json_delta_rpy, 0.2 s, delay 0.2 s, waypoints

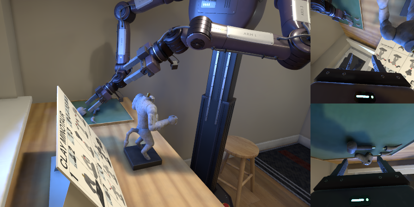R 404 -487 49, 68 -35 -64, 46 89 0, 91. L 487 -140 303, 30 -73 -62, 58 65 -49, 59. Base. Camera 1006 368 474, -76 -55 -36, -61 79 8

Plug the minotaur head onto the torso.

{"right": {"position": {"x": 4.1, "y": 1.0, "z": -1.9}, "rotation": {"roll": 0.3, "pitch": 0.1, "yaw": 0.0}}, "left": {"position": {"x": -0.1, "y": -0.7, "z": -0.5}, "rotation": {"roll": 0.1, "pitch": -0.3, "yaw": 0.0}}, "base": {"forward": -0.1, "left": 0.0, "turn_left": 0.0}}
